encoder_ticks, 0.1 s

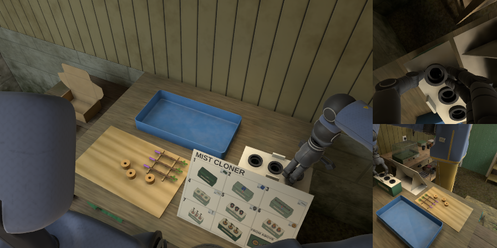R joints 119 75 -127 116 -74 3 -6, 611 -533 158, 5 5 -100, -71 71 0, 48, tips 0 -35 176, 15 35 178, -15 35 178. Torso joints 792. Base. Camera -39 -230 1068, 67 13 -74, 18 -98 -1
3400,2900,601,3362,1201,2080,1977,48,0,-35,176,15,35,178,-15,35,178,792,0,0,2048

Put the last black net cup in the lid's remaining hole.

3400,2901,602,3363,1201,2079,1977,50,0,-37,176,15,37,178,-15,37,178,792,0,0,2048
